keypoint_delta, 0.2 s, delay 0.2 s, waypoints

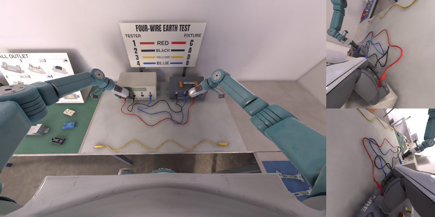R 192 553 466, 4 93 37, -98 12 -19, 0, tips 23 36 106, 19 57 107, 7 45 62. L -243 552 459, -6 94 34, -98 -12 15, 0, tips 22 -36 106, 19 -57 108, 6 -45 62. Base. Head -1 56. Camera 589, 0 83 56, 100 0 0

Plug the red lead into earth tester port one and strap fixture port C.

R499499506502500501502500502t500518489i504482488m500500500 L500499506498500501498500502t500481488i504519488m500500500 B500500500 E499500
